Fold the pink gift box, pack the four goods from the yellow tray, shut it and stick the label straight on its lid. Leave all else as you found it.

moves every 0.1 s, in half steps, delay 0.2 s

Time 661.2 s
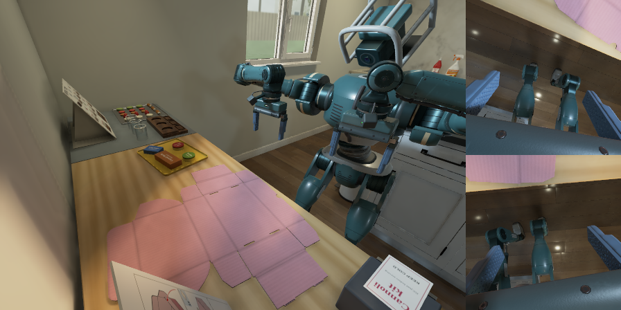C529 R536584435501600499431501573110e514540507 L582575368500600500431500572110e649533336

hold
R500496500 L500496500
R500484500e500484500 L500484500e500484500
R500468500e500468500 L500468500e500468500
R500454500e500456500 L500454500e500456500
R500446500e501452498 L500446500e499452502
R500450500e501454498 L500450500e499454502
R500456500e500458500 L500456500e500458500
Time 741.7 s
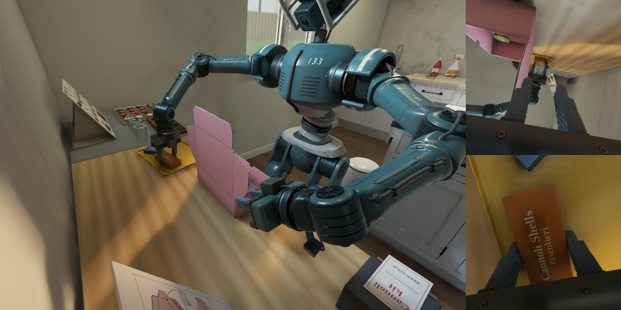C529 R433620445492599507568500573055e464529501 L509580338451550571418500443030e599542337

R502494501500500500495
R502456501e501470513
R506416500500498500500e501450520
R532404499500490500500e504440534
R563420502500480500500e506446536
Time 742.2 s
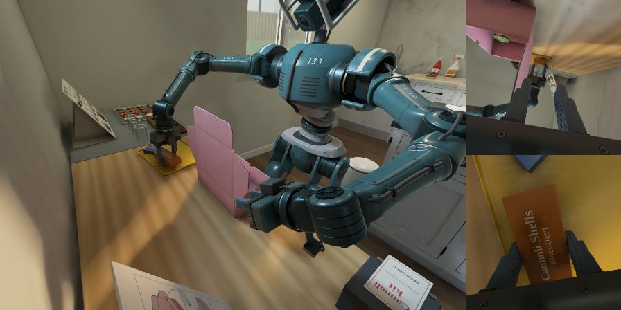C529 R433614445492599507568500573055e464527502 L508580338451550571418501443030e599542337

R588448503500472500500e507458539
R604472503501466498500e506472530
R613486502501464498500e506478519
R611490499501462498500e505480508
R607492487500462500500
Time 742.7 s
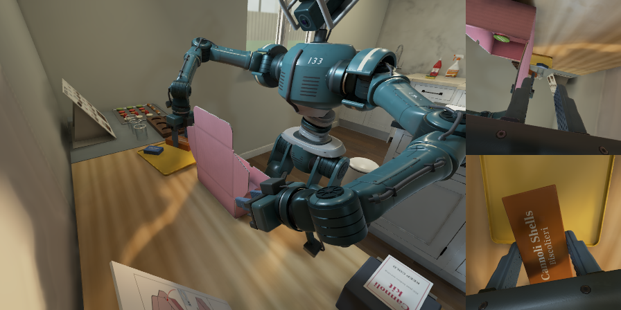C529 R452599446490599505550500586055e466515511 L509580338451550571418500443030e599541337

R599492471500462500500
R586494449500460500500
R573498431501460498500
R563500419501460498500e508498411
R557500412500462500500e514498407
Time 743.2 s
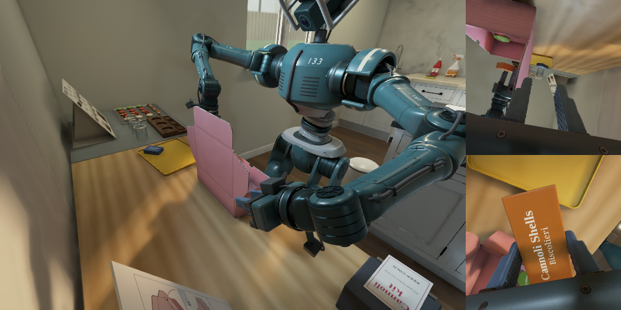C529 R477597439489599502518500598055e467511506 L509580338451550571418500443030e599542337

R557498410499462502500e519502409
R557500412499460502500e524506413
R557498412498460499500
R557498410498462499500
R555500410498462499500
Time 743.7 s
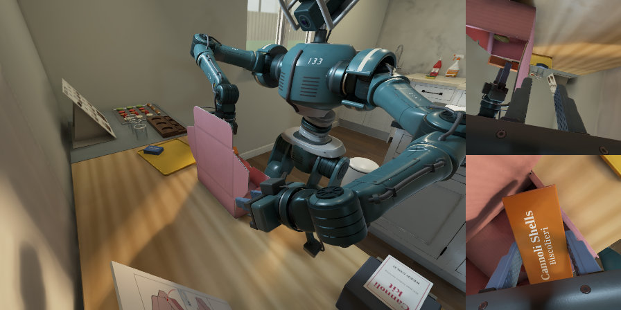C529 R492597416489599499482499598055e471512483 L509580338451550571418500443030e599542337

R555500410499460502500
R555500412499460502500e545518425
R554498418499464502500e549512431
R534498449498476499500
R511500481
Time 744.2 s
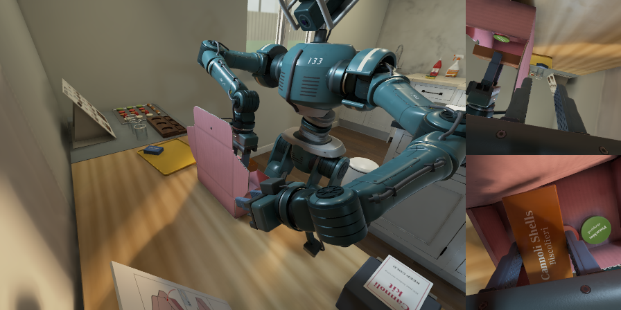C529 R507597393490599495449499586055e481517462 L509580338451550571418500443030e599541337

hold
hold
hold
hold
R500530500
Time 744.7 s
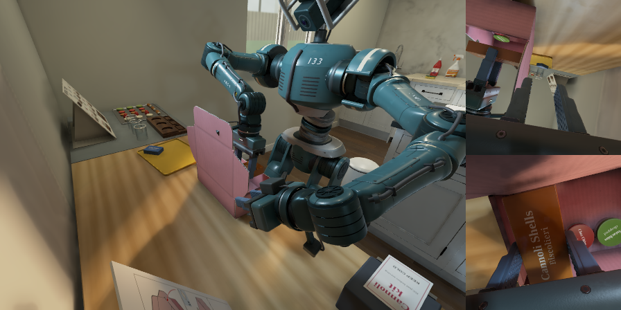C529 R510597388491599494443500582055e485518457 L509580338451550571418500443030e599542337

R500558500
R501574498
R501572498
R502562501e509530486
R500550500e508522490
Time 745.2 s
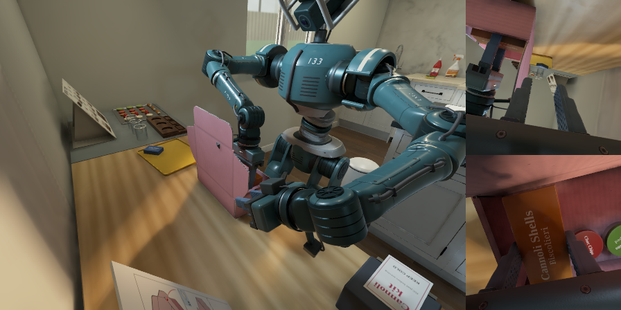C529 R510609388491599494443500582055e485524455 L509580338451550571418500443030e599542337

R501540498
R500534500500500500510
R500520500500500500508
hold
hold
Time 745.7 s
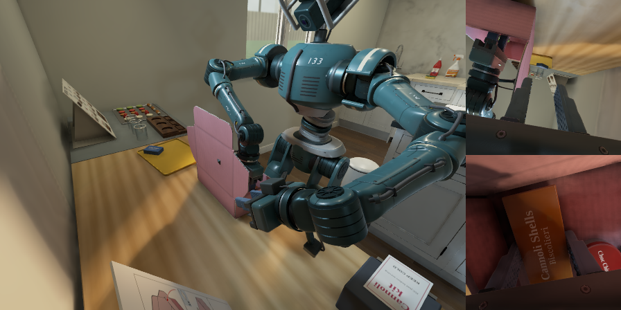C529 R510620388491599494443500582060e487531453 L509580338451550571418500443030e599541337

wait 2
R500454500
R499410504500500500503
R489390517499504502500e478430530
R477406538500508500500e471434543
R459436564500512500500e462442561
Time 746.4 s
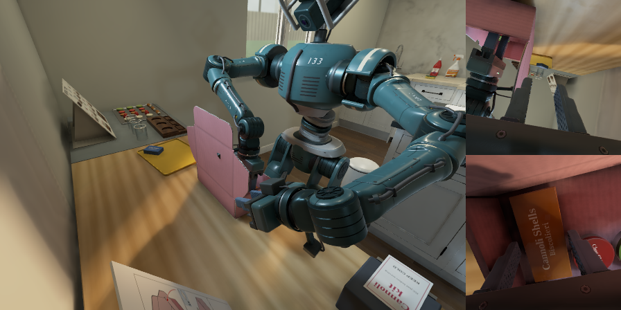C529 R510612388491599494443500582065e485527454 L509580338451550571418500443030e599541337

R445468584502516501500
R439490594502518501500
R439496594500518500500
R438500596499518502500
R437502598501520503500e471484594
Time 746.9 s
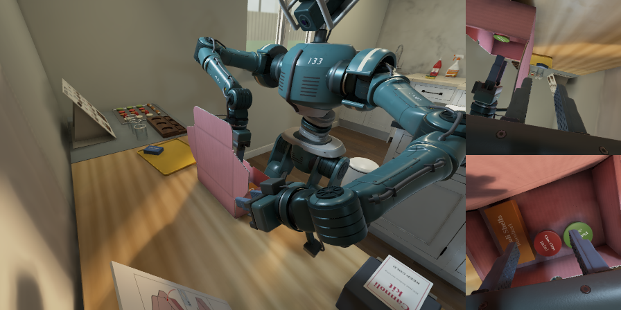C529 R499597405489599495453500588066e475514471 L509580338451550571418500443030e599542337

R438502596502520501500e477486594
R438500596502520501503e482490600
R434502595501518503500e488498600
R429504591501518503500e494500600
R422506582501520503500e499506594
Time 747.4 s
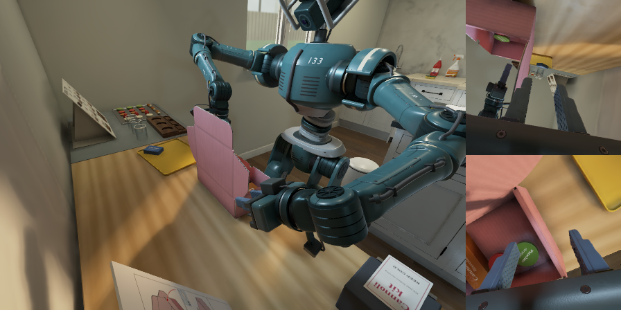C529 R483597430488599496469500595069e467511497 L509580338451550571418500443030e599541337

R412508569501522503500e502510580
R402514557501522503500e501528565
R394518548501522503500e500538551
R394520543501522503500e500534534
R393518541499522502503e501518520
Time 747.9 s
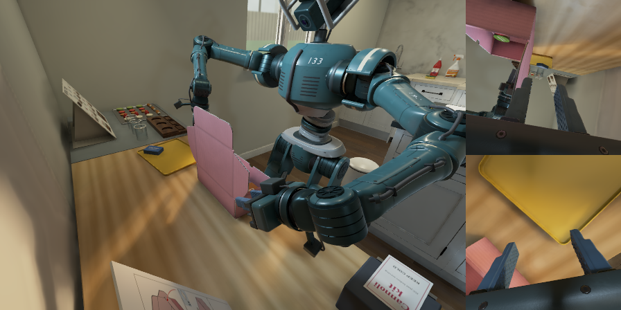C529 R462599450485599499486499599069e467514519 L509580338451550571418500443030e599541337

R393518539499522502500
R392518538499524502500
R393518539500524504500
R395518540500522504500
R393518539500522504500
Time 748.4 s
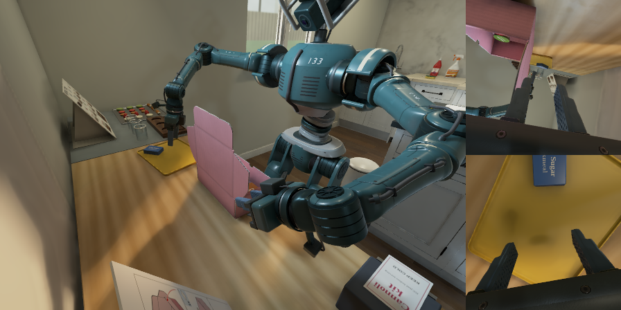C529 R434604460485599502507499600072e467521525 L509580338451550571418500443030e599541337

R400516537499520502500e492520469
R436510523499512502500
hold
hold
hold
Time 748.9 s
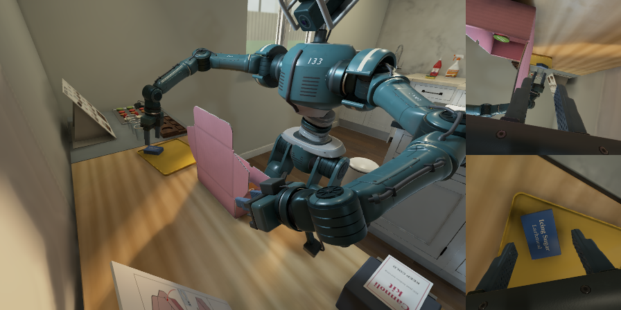C529 R410608469484599504524500597072e465526519 L508580338451550571418501443030e599542337

R500500500
hold
R501514496500500500497
R505538487
R506554485
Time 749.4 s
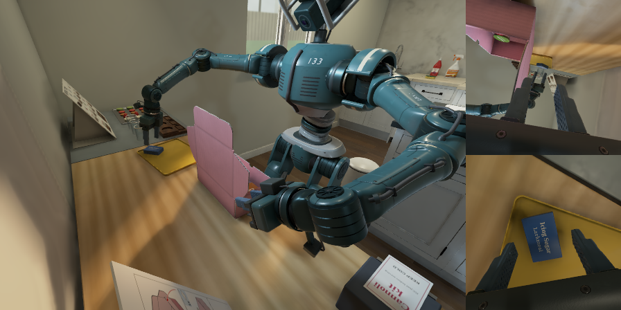C529 R410608469483598504524500597071e465526519 L509580338451550571418500443030e599542337

R504552491
R501538496500500500475
R500520500
R500508500
hold
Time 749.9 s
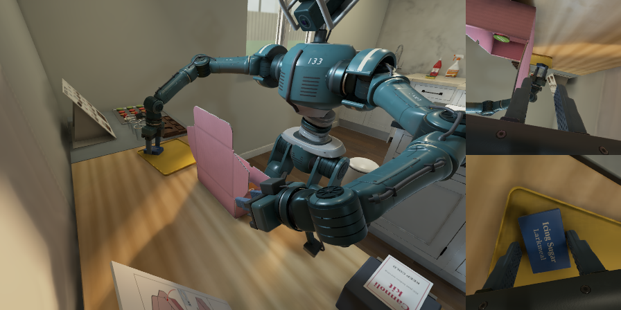C529 R411619467483598504524500597055e465532515 L509580338451550571418500443030e599542337

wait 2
R503478499
R503434499e503460516
R517404494500496500500
R549410484500488500500
R576438473500480500500
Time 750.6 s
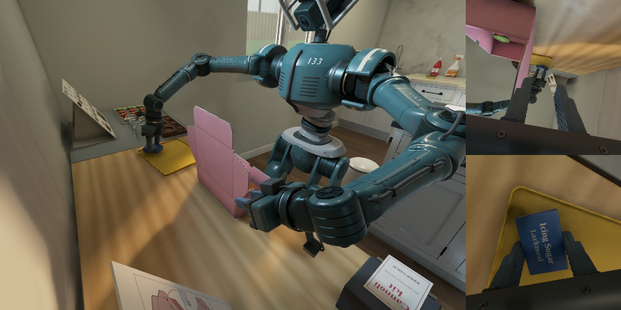C529 R411614467483598504524500597049e465529517 L508580338451550571418501443030e599542337

R596466466500474500500
R607486461501472498500e506480517
R610492462501472498500e505484510
R610492462501472498500e503482499
R608494462500470500500
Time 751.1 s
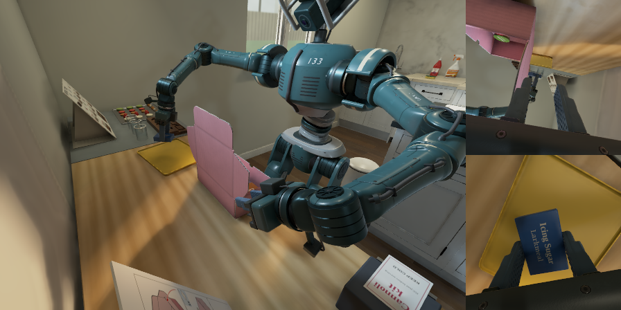C529 R430600460482598501506500600049e467519525 L509580338451550571418500443030e599541337

R609494460500470500500
R609494460501472498500
R605494454501472498500e495484462
R599494441499472497500e494484442
R584494425498472499500e495492417
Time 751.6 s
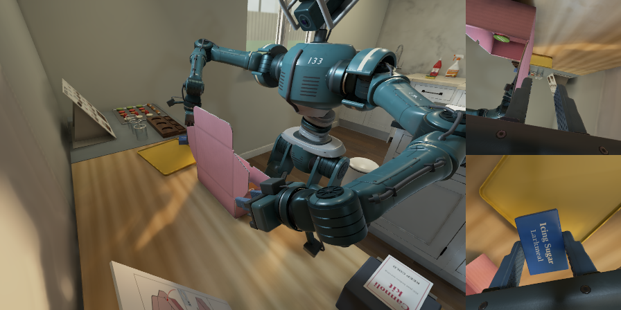C529 R458598450482598497481499598049e467516522 L509580338451550571418500443030e599541337

R568498410500474500500e497498401
R553500400500476500500e503500394
R546500394501476498500e510504395
R545498393498476499500e517508399
R545498393498478499500e522512401
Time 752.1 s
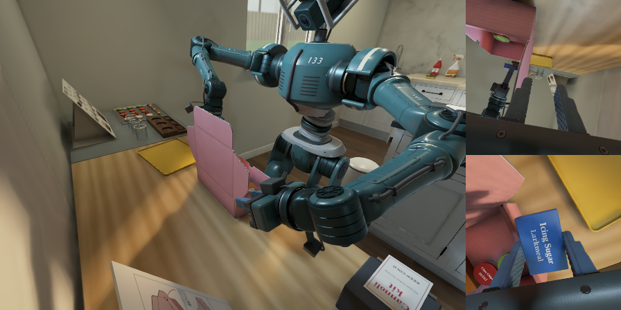C529 R478597430483598493458499591049e466514501 L509580338451550571418500443030e599541337

R534500416498482499500e523508423
R516500457e512504462
hold
hold
hold
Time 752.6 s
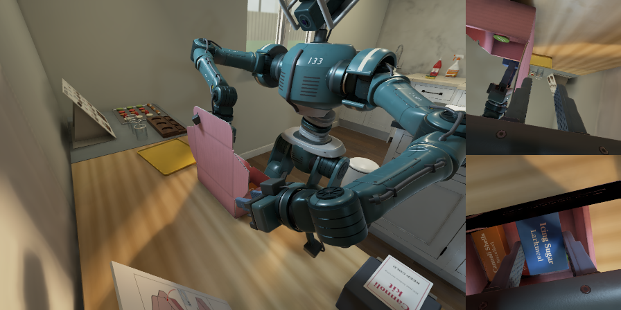C529 R488597408486599491443500582049e471516480 L509580338451550571418501443030e599541337

hold
R498528499 L494502511
R498558499 L488504521
R498576499 L484506526e497512501
R501572498 L485506524e497520503
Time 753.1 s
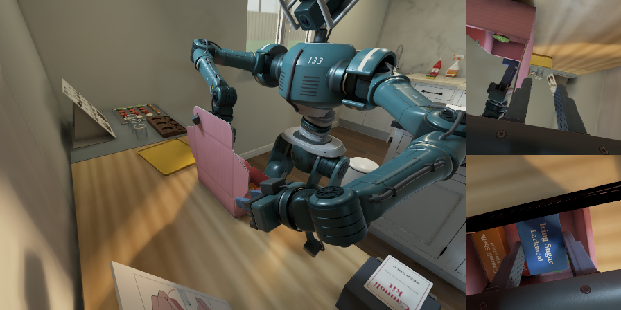C529 R487599408486598490443500582049e471517480 L508580339451550571418500443030e599541337

R501562498 L485506524e495514502
R500550500 L485506524
R498540499 L485506524
R500532500 L489506524
R500524500 L506504524
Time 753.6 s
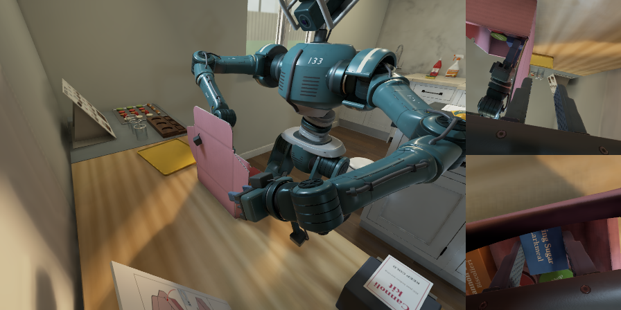C529 R487616408486598490443500582049e471527476 L504582345451550571418500443030e598544338

R500516500 L526502523500500500506
L535500526
L532502529500502500511
R500514500500500500500 L523500536
L512498541503500499507
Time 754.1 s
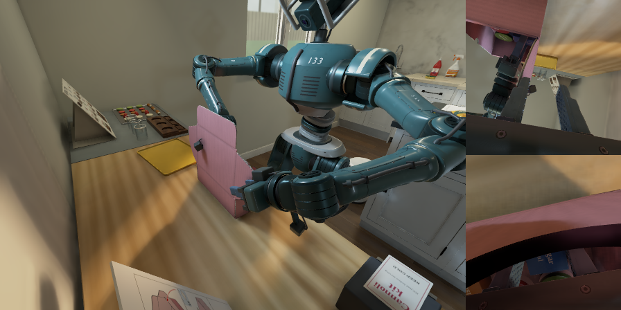C529 R487620408485598490443500582049e471530475 L507583352451550571418500443036e603544337

L500496545
L489494545501500498503
L482490542
L478488541
L473486537e479492499
